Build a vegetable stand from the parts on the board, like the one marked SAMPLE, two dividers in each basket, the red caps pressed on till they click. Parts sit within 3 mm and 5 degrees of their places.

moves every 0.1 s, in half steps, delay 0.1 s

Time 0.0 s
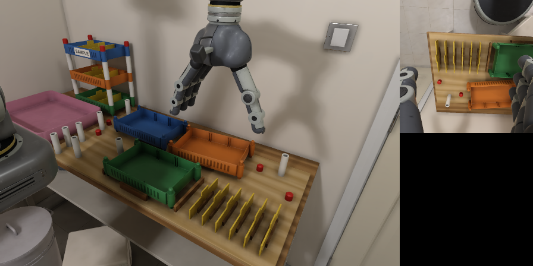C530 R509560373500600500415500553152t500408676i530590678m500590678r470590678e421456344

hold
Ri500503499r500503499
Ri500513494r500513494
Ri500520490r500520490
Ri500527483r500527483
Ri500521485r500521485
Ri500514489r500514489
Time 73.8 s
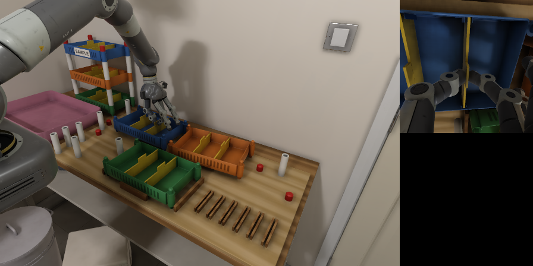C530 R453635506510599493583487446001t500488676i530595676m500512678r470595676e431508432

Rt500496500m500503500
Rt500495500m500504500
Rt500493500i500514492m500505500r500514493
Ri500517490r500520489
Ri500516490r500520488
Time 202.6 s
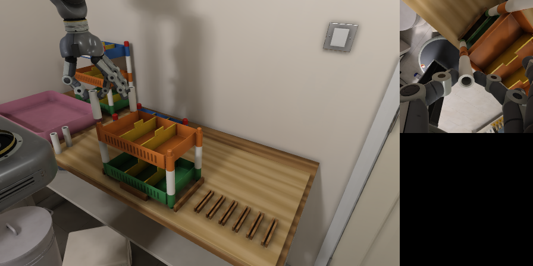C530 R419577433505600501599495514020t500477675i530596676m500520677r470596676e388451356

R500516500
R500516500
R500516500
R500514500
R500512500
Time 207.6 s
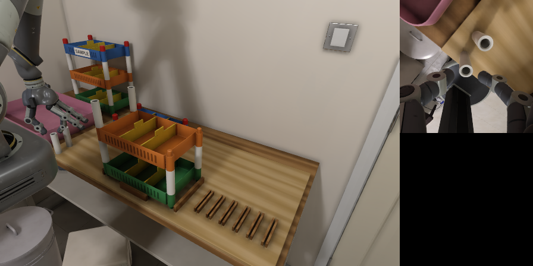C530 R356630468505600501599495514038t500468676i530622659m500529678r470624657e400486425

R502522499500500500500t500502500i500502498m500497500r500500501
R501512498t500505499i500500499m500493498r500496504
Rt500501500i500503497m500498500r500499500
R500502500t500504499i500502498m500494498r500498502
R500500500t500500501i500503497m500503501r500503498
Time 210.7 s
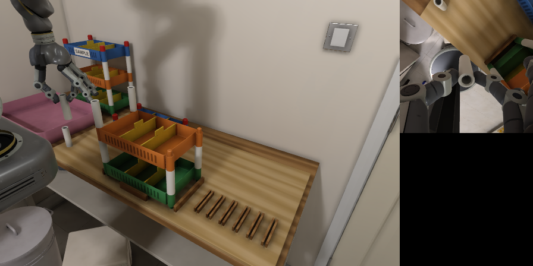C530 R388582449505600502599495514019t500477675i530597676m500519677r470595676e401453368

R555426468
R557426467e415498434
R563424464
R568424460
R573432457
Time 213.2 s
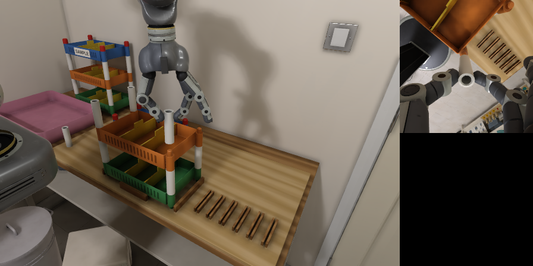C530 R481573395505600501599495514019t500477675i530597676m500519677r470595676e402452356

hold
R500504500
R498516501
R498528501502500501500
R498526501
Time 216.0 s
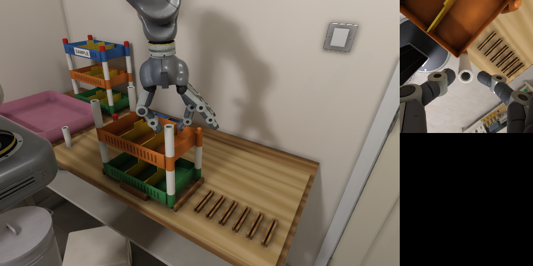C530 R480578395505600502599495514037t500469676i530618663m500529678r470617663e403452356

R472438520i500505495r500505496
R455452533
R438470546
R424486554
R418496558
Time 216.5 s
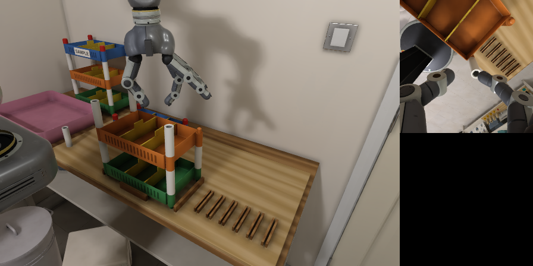C530 R468564403505600502599494513037t500469676i530624657m500529678r470624657e390451352

R417500560e470502498
R417500560e473502499
R417500560
R417500560
R419500560
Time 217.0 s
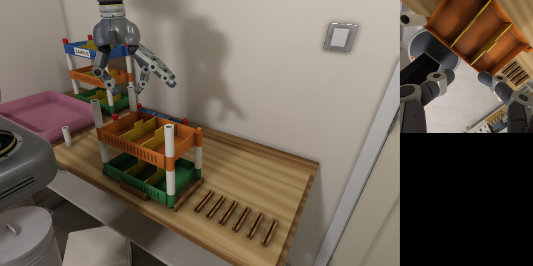C530 R445564420505600501599494513037t500469676i530624657m500529678r470624657e384452351

R419500560
R417502560
R417508560
R419516560
R421524559501500502500
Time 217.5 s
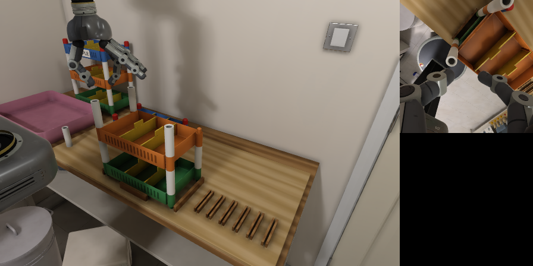C530 R421565437505600501599494513037t500469676i530624657m500529678r470624657e387452355

R422530557
R424538556
R428544553
R431554550
R436564547
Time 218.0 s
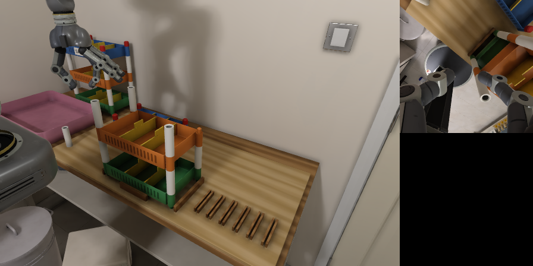C530 R400575453505600501599495513038t500469676i530624657m500529678r470624657e403454371

R438570546502500499500
R441572543e536538594
R441570543
R441570543
R441572543
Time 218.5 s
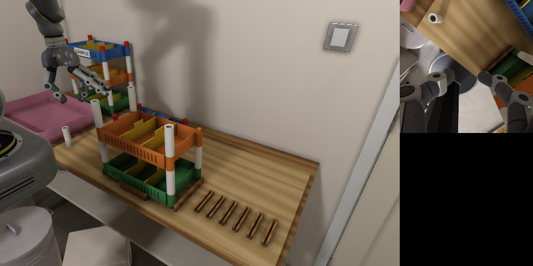C530 R383595465505600500599495513038t500469676i530624657m500529678r470624657e411465398

R441572543
R443570543
R447570542
R452566538
R461558532e480550553
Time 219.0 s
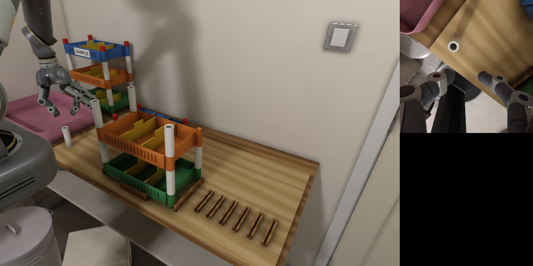C530 R366615477505600500599495513038t500469676i530624657m500529678r470624657e404480420

R476546519
R490532509
R499514504500500500500
R501504502
hold
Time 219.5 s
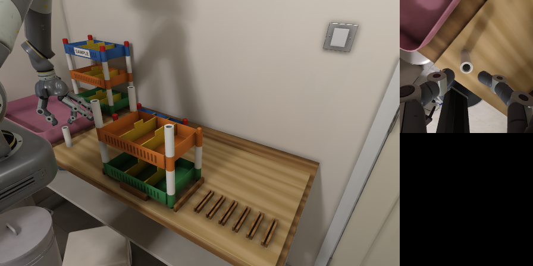C530 R361624481506600500599495513038t500469676i530624657m500529678r470624657e402486426

hold
R502520499
R502540499
R502542501t500503499i500499501m500496499r500499501
R504534501502500501500t500503500i500501500m500498500r500501500
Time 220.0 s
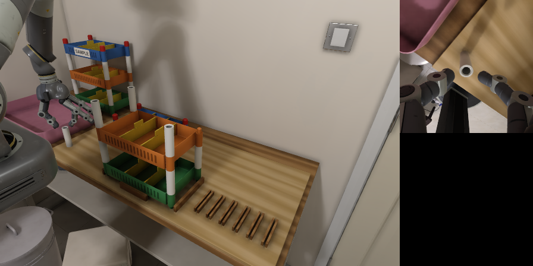C530 R361630481506600500599495513037t500469676i530624657m500529678r470624657e401490429

R501522498t500502500i500500501m500498500r500499500
R499512498t500505499i500496504m500494499r500497503
R500506500t500501500i500499501m500499500r500500499
Rt500504499i500499501m500494499r500502499
Rt500501500i500502498m500499500r500504497
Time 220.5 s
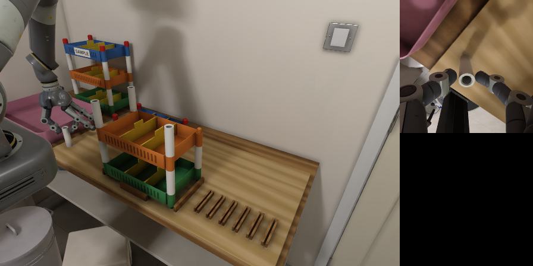C530 R362635481505600501599495513029t500473675i530623659m500524677r470621661e400491430

Rt500504499i500498501m500494499r500501499
Rt500503501i500502498m500498501r500502498
Ri500503497
Rt500499500
Rt500502499i500501499m500494498r500501499
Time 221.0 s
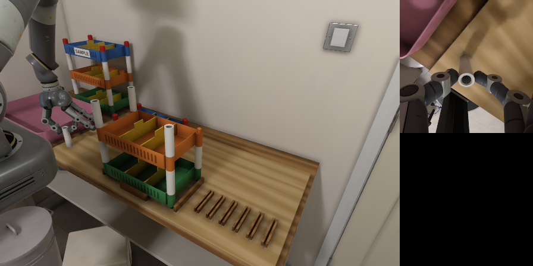C530 R362634481505600501599495513023t500475676i530621661m500522678r470621660e400491430

Ri500496503r500495504
Rt500502499i500495504m500496498r500494505
Rt500504499i500496503m500495499r500495504
Ri500498501r500497502
Ri500499501r500497502
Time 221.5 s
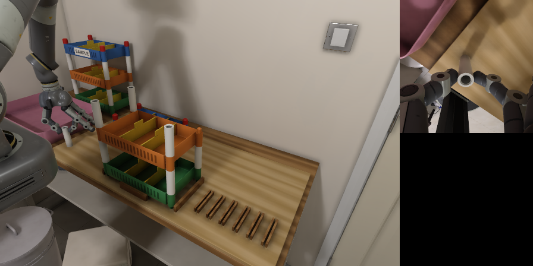C530 R362635481505600501599495513021t500475675i530612668m500520677r470614666e400491430

Rt500504499m500494498
R500498500t500505499i500502499m500493498r500496503
R500486500i500500499r500495503
R502470499i500499501
R509452495t500505499i500497502m500492497
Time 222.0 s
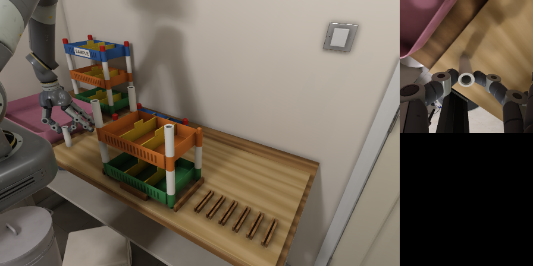C530 R362632481505600501599495513020t500476675i530609669m500520678r470608670e401489428

R519440493i500494504m500491497r500496502
R534430487t500506499i500496502r500494503e531456456
R547424481t500507498m500490497r500494503e537452446
R556420478i500499501m500489496r500494503e535448438
R560420477t500508497i500496502m500487495r500495502
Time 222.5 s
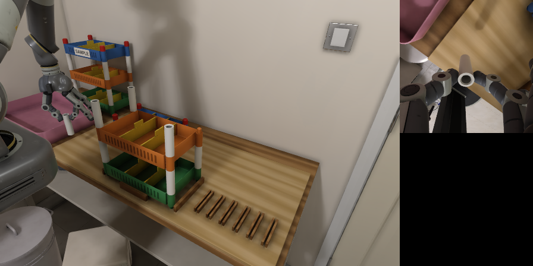C530 R370614478505600502599495513020t500476676i530605672m500519678r470601674e408476414

R562420477t500509497i500497501m500486495r500495502
R562420477i500501499
R560420477t500509497i500498501r500498501
R560420477i500496502
R562420477
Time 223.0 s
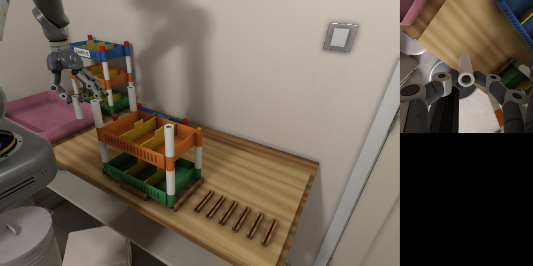C530 R387591471505600502599495513019t500477676i530602673m500519677r470595676e412462393

R564422476
R570430474i500498501
R575440471
R583452469
R590466467
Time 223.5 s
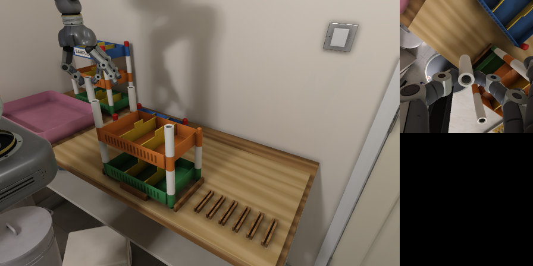C530 R407572463505600502599495513019t500477676i530597676m500519677r470595676e407455374

R594478466
R596488465
R598494463
R595496461
R596496463
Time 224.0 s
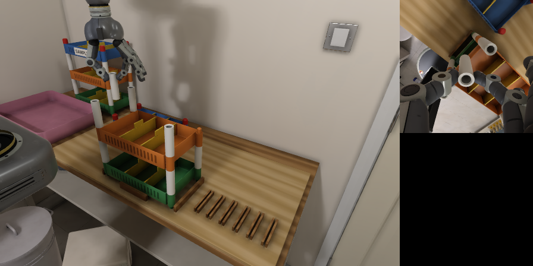C530 R433567453504600502599495513019t500477676i530597676m500519677r470595676e406453367

R596496463
R596496463e525504491
R598496463
R598496463
R596496463
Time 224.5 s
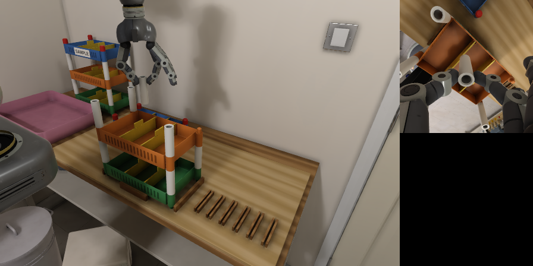C530 R460566443504600501599495513019t500477676i530597676m500519677r470595676e413454365

R596494463
R596496463
R594496464
R590498465
R575502471
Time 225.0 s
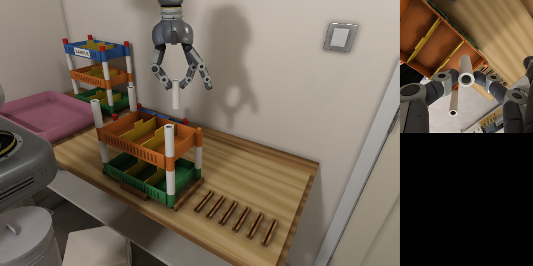C530 R487565433504600501599496513019t500477676i530597676m500519677r470595676e424457365

R562506477e538512494
R545514483
R534522487
R517528493
R504528499
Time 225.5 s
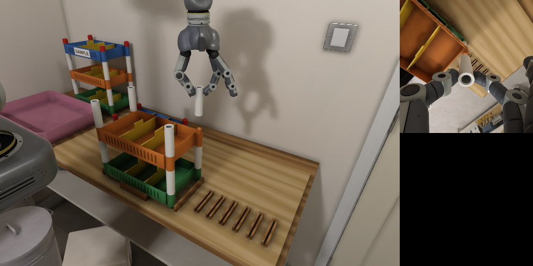C530 R501569427504600501599495513019t500477676i530597676m500519677r470595676e432461364

R498518501
hold
hold
hold
R499516498502500501500
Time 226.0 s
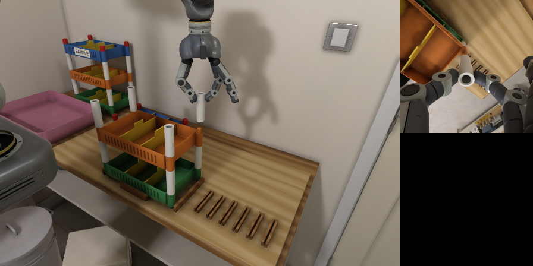C530 R501572427505600501599495513019t500477676i530597676m500519677r470595676e433461365

R499530498503500503500
R499530498
R500520500
R500514500
R500514500
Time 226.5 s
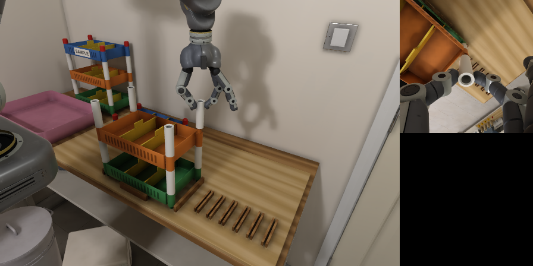C530 R501579427503600502599496513019t500477676i530597676m500519677r470595676e436462365

R500516500
R500516500
R500512500
R500508500
R500504500
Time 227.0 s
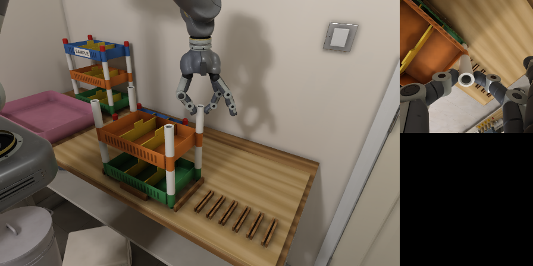C530 R501583427503600502599496513019t500477676i530597676m500519677r470595676e438463366

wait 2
Rt500505499m500493498
Rt500501500m500499500
Rt500498500m500501500
Rt500497500m500503500
Rt500496500m500503500
hold
Rt500499500i500510494m500503500r500511494
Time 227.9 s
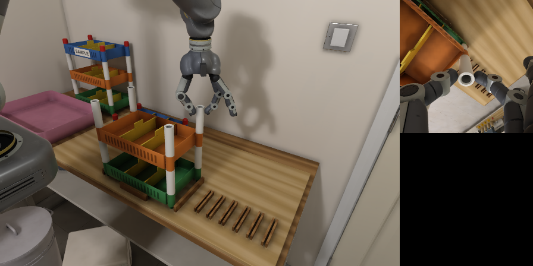C530 R501583427503600502599496513027t500473676i530597676m500523678r470595676e438463366

Rt500499500i500516490r500519489
R500492500t500496500i500516490m500505500r500520488
R500476500i500517488m500505500r500518488
R497460503500498500500i500512491r500511492
R492450510501496502500i500509493r500508494
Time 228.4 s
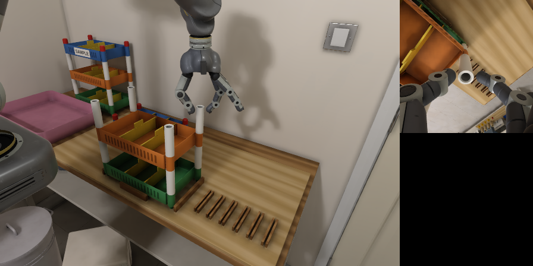C530 R501579427504600503599496514036t500469676i530618663m500528678r470619662e435462365

R485452521501494502500
R477464531498492501500i500502498
R469486546498488501500r500501499
R462514558500482500500
R456536566501480502500e523516525
